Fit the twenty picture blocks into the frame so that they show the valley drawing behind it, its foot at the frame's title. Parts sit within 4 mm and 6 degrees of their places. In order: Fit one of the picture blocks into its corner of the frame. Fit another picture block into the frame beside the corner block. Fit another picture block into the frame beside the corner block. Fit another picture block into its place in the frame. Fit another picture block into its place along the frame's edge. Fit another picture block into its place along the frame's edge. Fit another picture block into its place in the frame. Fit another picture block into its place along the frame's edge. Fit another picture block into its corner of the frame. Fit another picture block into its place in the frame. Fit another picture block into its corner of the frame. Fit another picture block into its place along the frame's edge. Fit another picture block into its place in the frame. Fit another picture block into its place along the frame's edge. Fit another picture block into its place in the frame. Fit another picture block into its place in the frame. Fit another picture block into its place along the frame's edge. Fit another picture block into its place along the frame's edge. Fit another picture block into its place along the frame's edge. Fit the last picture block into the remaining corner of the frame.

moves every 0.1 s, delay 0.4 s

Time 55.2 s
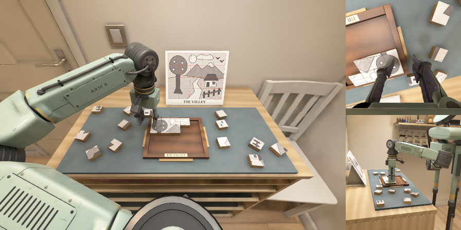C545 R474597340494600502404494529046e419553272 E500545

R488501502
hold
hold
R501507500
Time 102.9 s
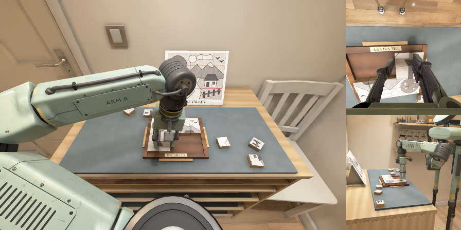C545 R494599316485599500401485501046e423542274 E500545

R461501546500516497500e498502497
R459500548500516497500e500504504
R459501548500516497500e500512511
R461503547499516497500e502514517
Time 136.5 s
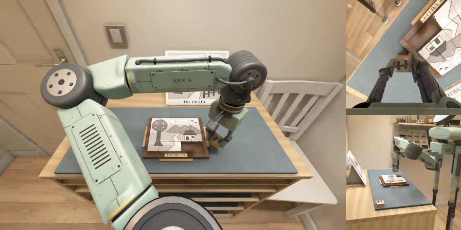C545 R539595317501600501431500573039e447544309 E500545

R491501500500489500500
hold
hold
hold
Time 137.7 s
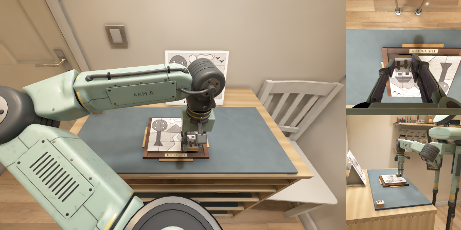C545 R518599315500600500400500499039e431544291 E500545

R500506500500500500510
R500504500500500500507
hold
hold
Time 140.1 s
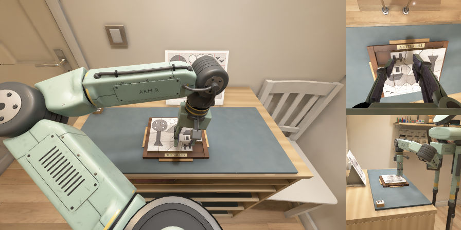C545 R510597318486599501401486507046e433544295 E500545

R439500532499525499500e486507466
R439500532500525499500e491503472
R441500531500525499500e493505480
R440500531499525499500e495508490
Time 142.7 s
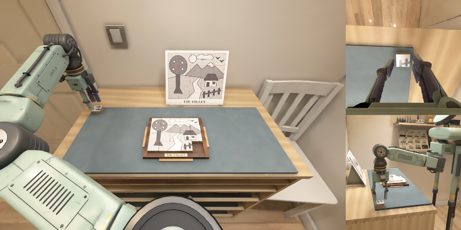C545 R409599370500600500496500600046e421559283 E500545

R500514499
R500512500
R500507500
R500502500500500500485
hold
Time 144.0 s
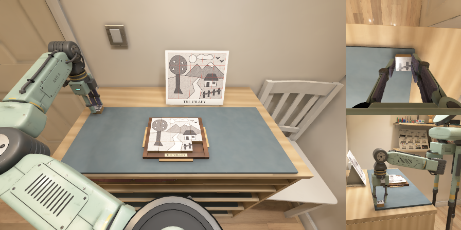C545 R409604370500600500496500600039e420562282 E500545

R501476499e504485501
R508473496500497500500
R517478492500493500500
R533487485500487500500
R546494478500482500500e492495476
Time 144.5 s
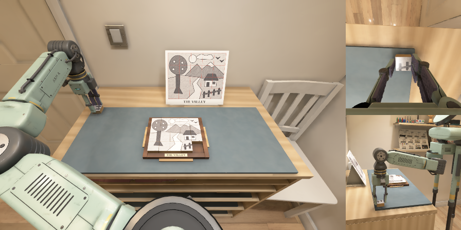C545 R409603370500600500496500600039e421561282 E500545

R554498474500480500500e493493476
R558499472499478499500e495492479
R560500472499477499500e497492483
R559500472499478498500e499491487
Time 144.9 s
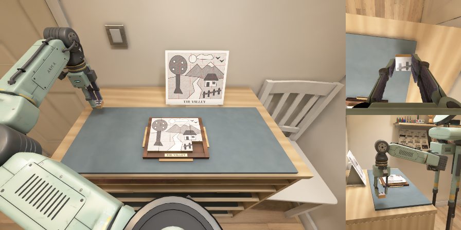C545 R416594366500600500486500599039e420556279 E500545

R559501471500478498500e501489490
R560500472500477499500e503486493
R560500472499477499500e505484497
R559500472499478499500e507482501
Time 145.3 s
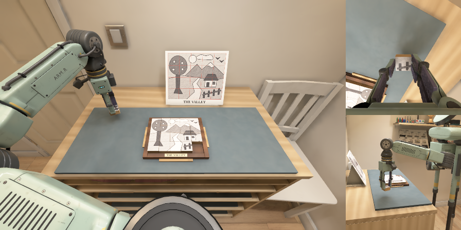C545 R440593355499600501457499590039e418553270 E500545

R559501472500478498500e507486505
R559502472500478499500e506494514
R559502472499478499500e506503524
R558502473499478499500e509502529
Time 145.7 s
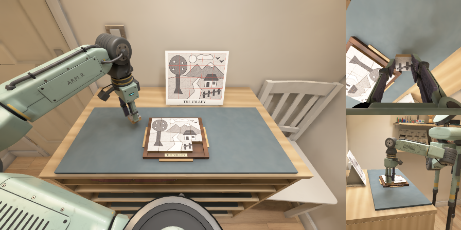C545 R461593345499600501433498574039e419547267 E500545

R559502473499477499500e513501535
R560502472500477499500e518498539
R558502473500478499500e521504545
R553502476500480499500e523502543
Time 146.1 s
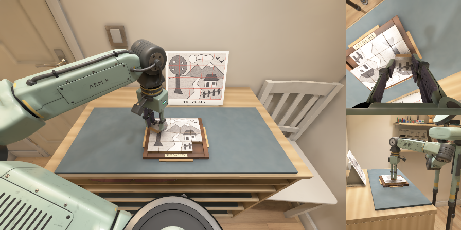C545 R488594332499600501411498546039e422543272 E500545

R541502481499485498500e522504536
R526501488499491499500e515506525
R513500494500495499500e508507515
hold
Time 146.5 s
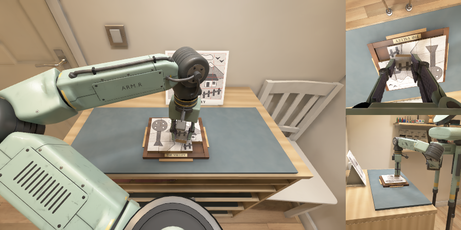C545 R512595320498600501401498516039e429543288 E500545

R501500500
hold
R500501501
R500506501
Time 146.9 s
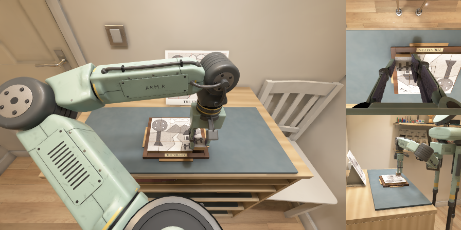C545 R524595315499600500400499500039e436544299 E500545

R500510501
R500510501
R499508502
R499506502
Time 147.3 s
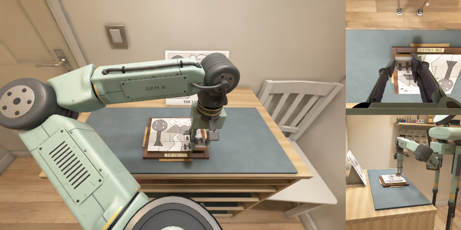C545 R525596315500600500400500500039e436545299 E500545

R499504501
R500504500
R500504500
R500503500
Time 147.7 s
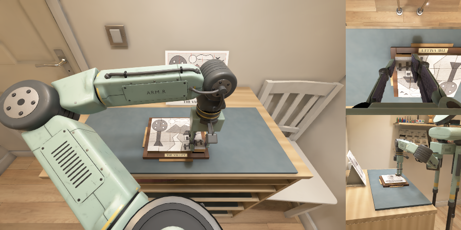C545 R525599315500600500400500500039e436546300 E500545

hold
hold
R500500500500500500510
R500500500500500500507
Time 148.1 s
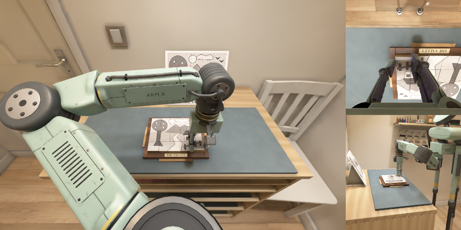C545 R524601316500600500400500500039e436547300 E500545

hold
hold
R500495500500500500540
R500469500500500500540
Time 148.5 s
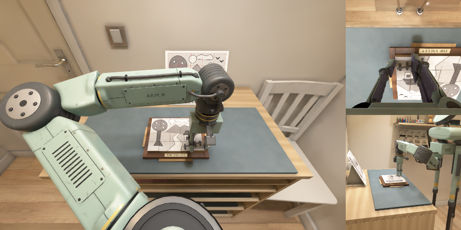C545 R524602316500600500400500500041e436547300 E500545

R499443500500500500540e505478492
R496437500500500500540e505476490
R492447500499500500540e502483490
R484469501499500500540e494496489
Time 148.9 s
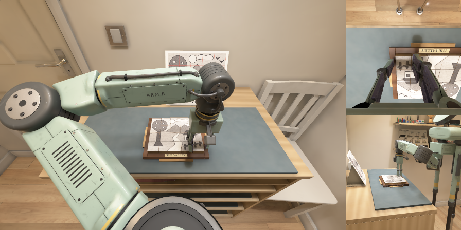C545 R524600315500600500400500500048e436547300 E500545

R477486501500500500540e487505486
R473496502500500500537
R474500502
R481501501
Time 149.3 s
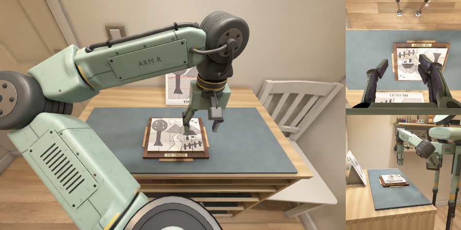C545 R522576316500600500400500500079e437539296 E500545

R488501501
R494500500
R498500500
hold
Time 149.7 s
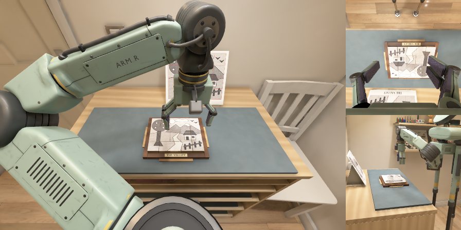C545 R512575316501600500400501500114e431543290 E500545

hold
hold
hold
hold
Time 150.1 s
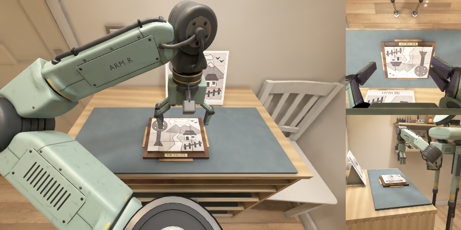C545 R509575316500600500400500500120e429545289 E500545

hold
hold
hold
hold
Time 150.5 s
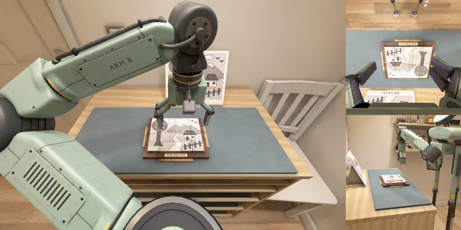C545 R509575316500600500400500500120e429545289 E500545

hold
hold
hold
hold
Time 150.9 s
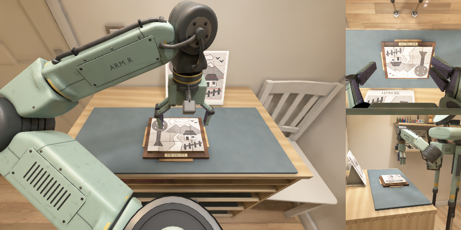C545 R509575316500600500400500500120e429545289 E500545

done
